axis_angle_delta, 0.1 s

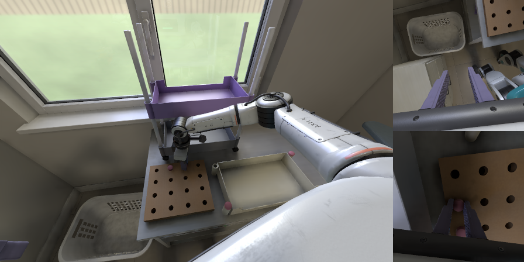R 492 -132 790, 0 0 -100, -85 52 0, 24. L 312 279 1052, 8 -3 -100, -34 -94 0, 44. Base. Head -25 44. Camera 144 -35 1373, 65 -31 -69, -42 -91 0

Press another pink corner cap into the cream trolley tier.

right position: 0.0 0.0 0.7; gripper: 0.0
left position: 0.0 0.0 0.0
